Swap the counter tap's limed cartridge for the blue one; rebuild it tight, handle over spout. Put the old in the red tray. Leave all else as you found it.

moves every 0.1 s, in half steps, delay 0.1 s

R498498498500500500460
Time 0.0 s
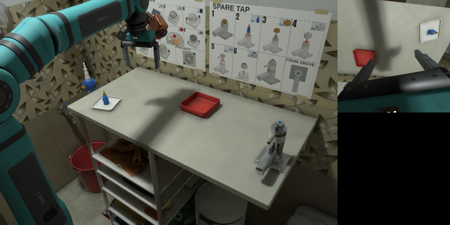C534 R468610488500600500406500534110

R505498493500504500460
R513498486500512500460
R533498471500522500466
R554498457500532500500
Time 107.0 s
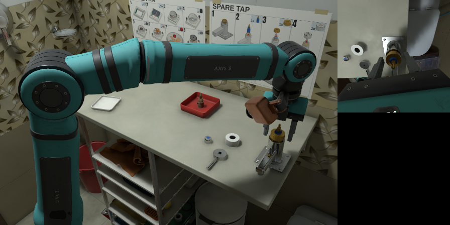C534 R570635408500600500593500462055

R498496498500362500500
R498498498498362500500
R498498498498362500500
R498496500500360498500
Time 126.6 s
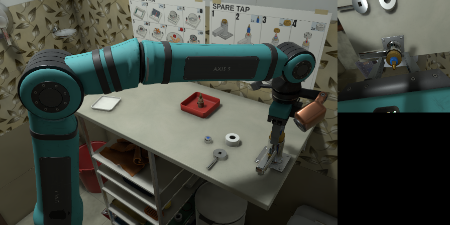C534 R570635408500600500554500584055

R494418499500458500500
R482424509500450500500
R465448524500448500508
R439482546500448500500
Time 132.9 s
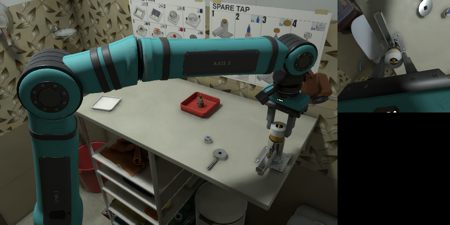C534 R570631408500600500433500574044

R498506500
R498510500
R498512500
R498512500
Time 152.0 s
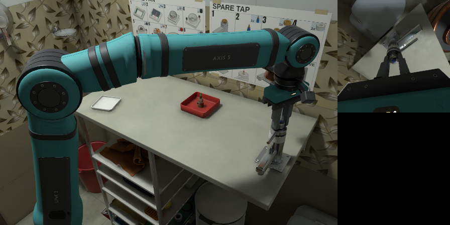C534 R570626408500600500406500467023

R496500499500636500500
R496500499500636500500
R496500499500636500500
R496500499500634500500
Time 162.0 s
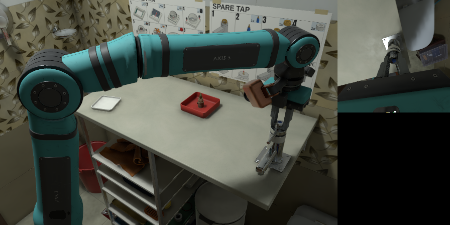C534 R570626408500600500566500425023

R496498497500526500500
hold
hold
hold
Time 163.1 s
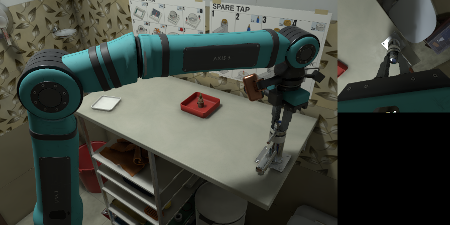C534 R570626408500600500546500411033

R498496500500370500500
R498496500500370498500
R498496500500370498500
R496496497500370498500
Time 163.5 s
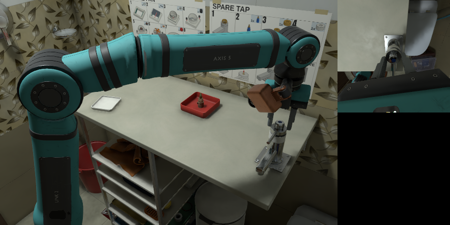C534 R570626408500600500594500466040

R496496497498370500500
R498498500498370500500
R498498500500370500500
R498498500500370500500
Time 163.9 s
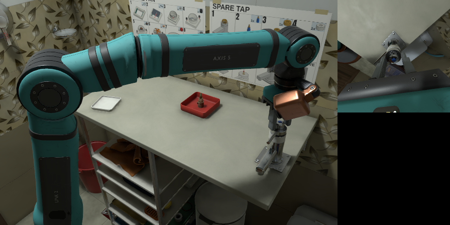C534 R570626408500600500590500543040

R496496497500370498500
R496496499500370498500
R496496499500370498500
R498498500500370500500
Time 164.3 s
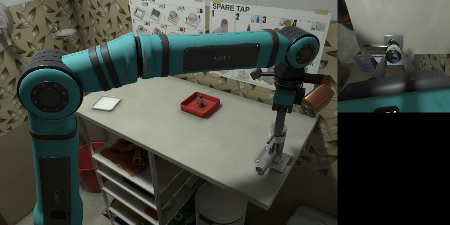C534 R570626408500600500534500594040

R498498498500370500500
R498498498500370500500
R498496498500370500500
R498496500502370500500
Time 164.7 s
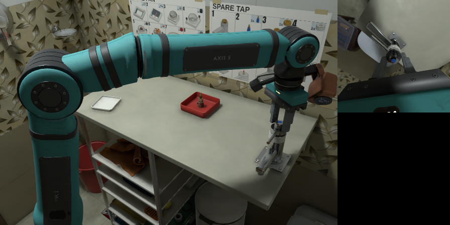C534 R570626408500600500457500590040

R498496500502368500500
R498498500502370500500
R496498497500370498500
R496498497500370498500
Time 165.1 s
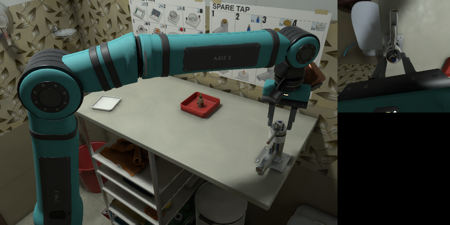C534 R570626408500600500406500533040

R496496497500370500500
R498496500500370500500
R498496500500370500500
R498498500500370500500
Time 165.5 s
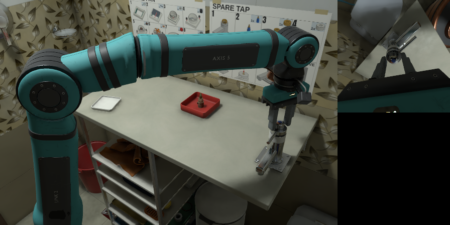C534 R570626408500600500410500457040

R496496497500376500500
R498498498500414500500
R498496500500456500500
hold
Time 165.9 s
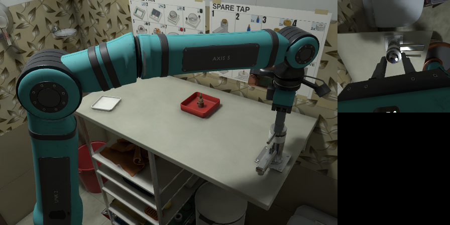C534 R570626408500600500461500408040

hold
R496498497500500500500
R496498497500500500460
hold
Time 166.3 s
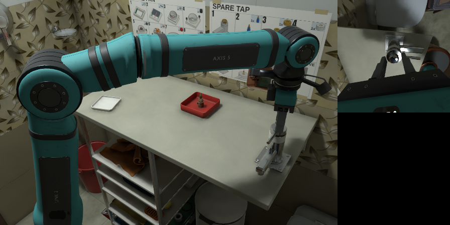C534 R570626408500600500466500406040

hold
hold
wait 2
R498496498500524500500
R498496498500566500500
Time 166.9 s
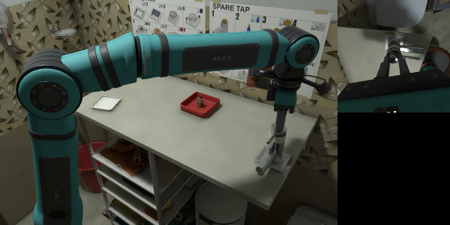C534 R570626408500600500466500406023

R498496498500604500500
R498496498500624500500
R498496498500630500500
R498498498500632500500
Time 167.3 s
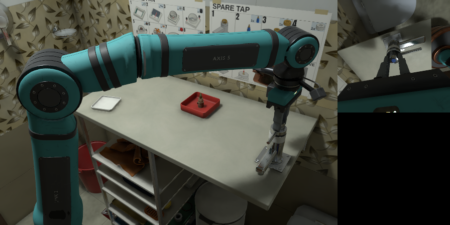C534 R570626408500600500425500433023

R498498498500632500500
R496498497500632500500
R496498497500632500500
R496498497500632500500
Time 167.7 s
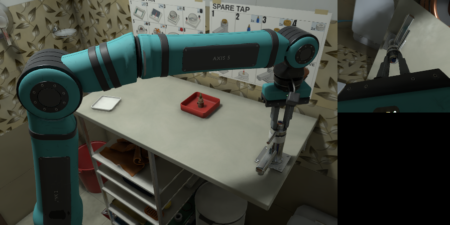C534 R570626408500600500400500506023

R496498497502630500500
R496498497502630500500
R496498497502632500500
R496498497500632500500
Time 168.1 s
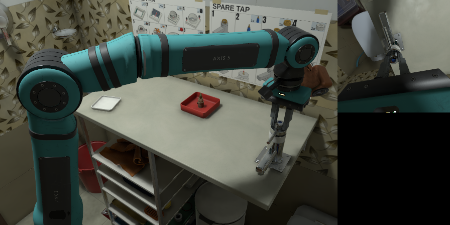C534 R570626408500600500433500574023

R496498497500632500500
R496498497500632500500
R496498497500632500500
R496498497502632500500
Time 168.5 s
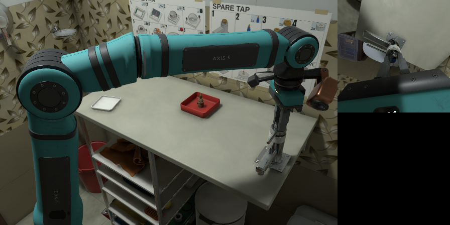C534 R570626408500600500506500600023

R498498498502630500500
R498498498502630500500
R498498498500632500500
R498498500500632500500
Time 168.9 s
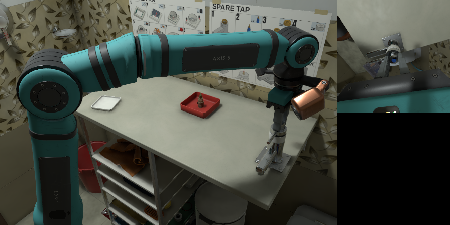C534 R570626408500600500574500567023

R496498499500632500500
R496498499502630500500
R496498497502630500500
R498498498502630500500
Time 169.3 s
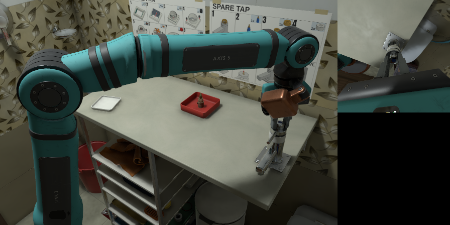C534 R570626408500600500600500494023

R498498498500630500500
R498498498500630500500
R498498500500608500500
R498498500500566500500
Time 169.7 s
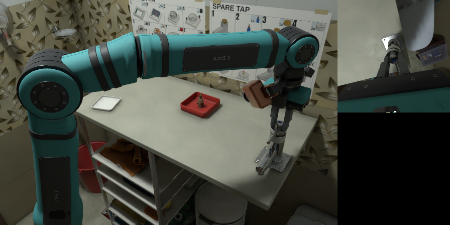C534 R570626408500600500566500425023

hold
hold
hold
R498498498500456500517
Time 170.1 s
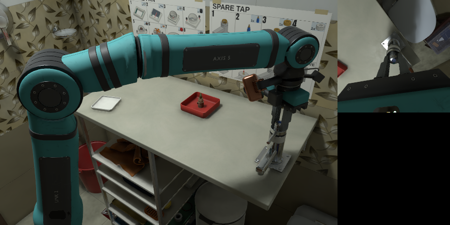C534 R570626408500600500542500409023

R498498498500412500500
R496496497500378500500
R496496499500372500500
R496496499500370500500
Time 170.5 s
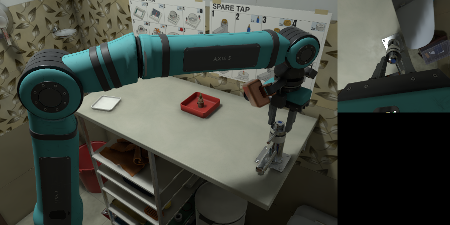C534 R570626408500600500574500433040

R498496500500370500500
R498496500500370500500
R498496500500370498500
R496498499500370498500
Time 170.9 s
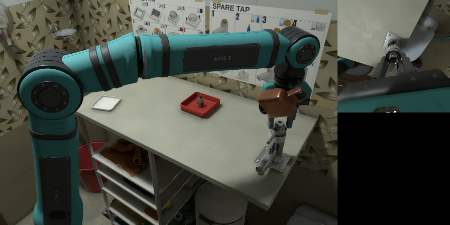C534 R570626408500600500600500505040

R496498497500370498500
R496496497500370500500
R498496498500370500500
R498496500500370500500
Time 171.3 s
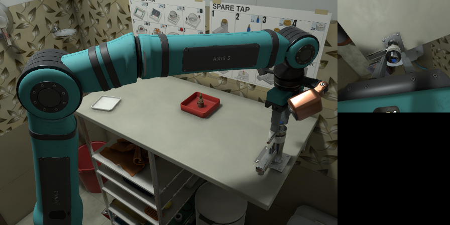C534 R570626408500600500567500574040

R498498500500370498500
R498498500500370498500
R496498497500370498500
R496496497500370500500
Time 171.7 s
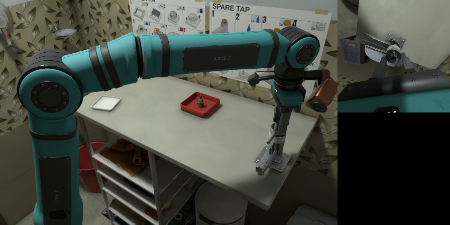C534 R570626408500600500495500600040

R496496499500370500500
R498496500500370500500
R498498500500376500500
R498498498500412500500
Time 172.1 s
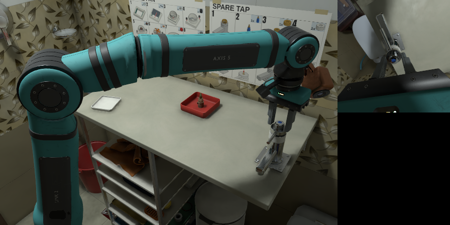C534 R570626408500600500426500567040

hold
hold
hold
hold
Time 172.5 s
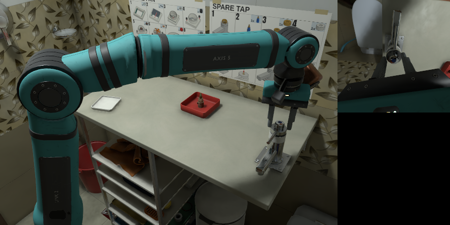C534 R570626408500600500406500534040

R498496500502500500460
hold
hold
hold
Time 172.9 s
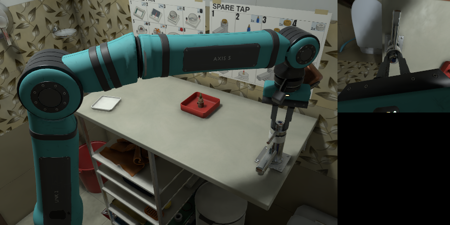C534 R570626408500600500406500534024

R498496500500522500500
R498496500500560500500
R498498500500594500500
R498498498500612500500
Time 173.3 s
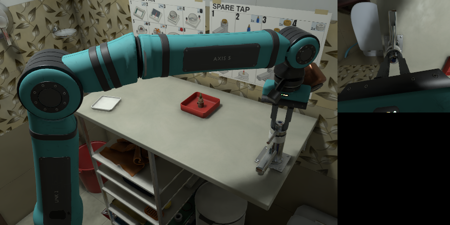C534 R570626408500600500414500552023

R498498498500616500500
R498498498500618500500
R498498498500618500500
R498498500500618500500
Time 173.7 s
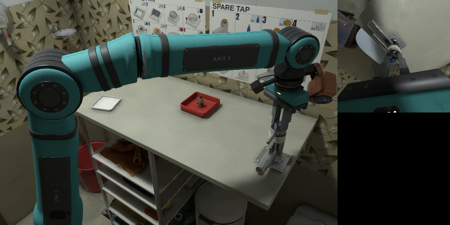C534 R570626408500600500468500595023

R498498500500618500500
R498498500500618500500
R498498498500618500500
R498498498500618500500
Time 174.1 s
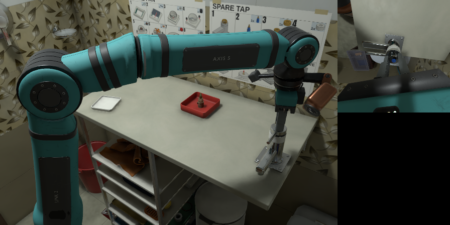C534 R570626408500600500538500593023

R498498498500608500500
R498498498500594500500
R498498498500580500500
R496498499500574500500
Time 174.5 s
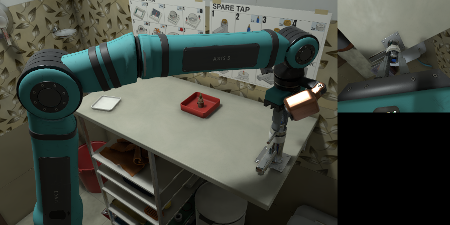C534 R570626408500600500584500554023

R496498499500572500500
R496498499500574500500
R498498498500572500500
R498498498500572500500
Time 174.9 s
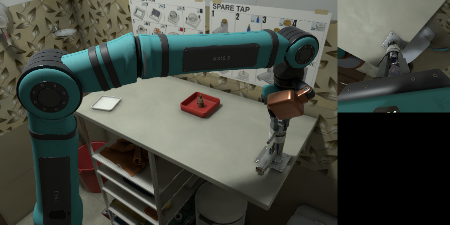C534 R570626408500600500599500514025

R498496500502570500500
R498496500502570500500
R498496500500570500500
R498496498500572500500
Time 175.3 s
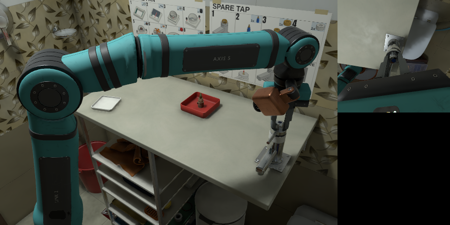C534 R570626408500600500596500473024

R498496498500560500500
R498498498500538500500
hold
R498498500
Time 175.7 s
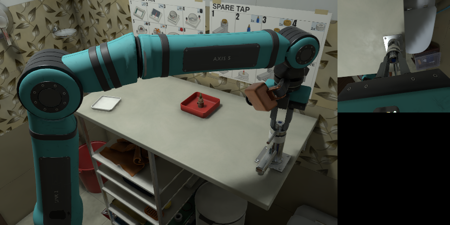C534 R570626408500600500584500445025

hold
hold
R498498500500502498515
hold
hold
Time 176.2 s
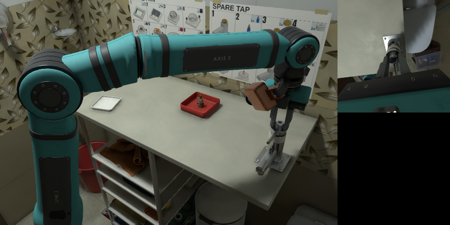C534 R570626408500600500583500444037

R496496497500500500500
hold
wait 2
R498478500
R496458499500500500540
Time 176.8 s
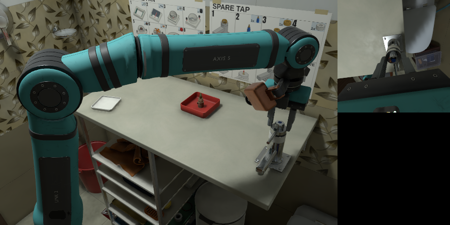C534 R570626408500600500583500444040

R484432497
R467420492
R446416487
R430420482
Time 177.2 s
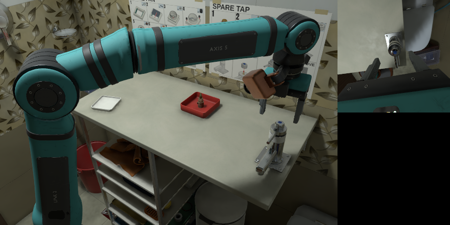C534 R567616408500600500583500444080

R428436481
R436450485
R453468490
R469480493
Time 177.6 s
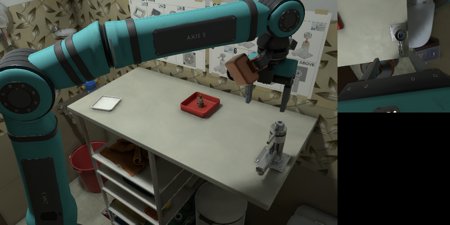C534 R555605405500600500583500444080

R483488495
hold
hold
hold
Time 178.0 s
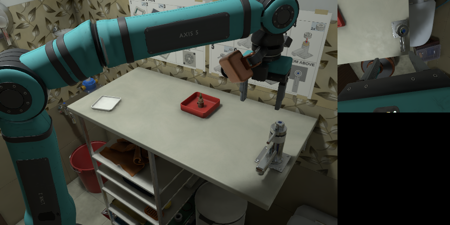C534 R553603404500600500583500444080

hold
hold
hold
hold
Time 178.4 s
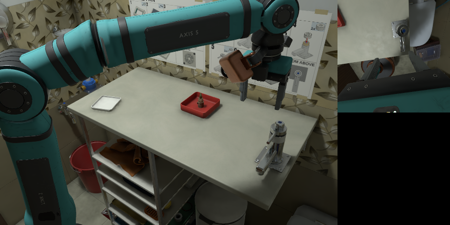C534 R553603404500600500583500444080

hold
hold
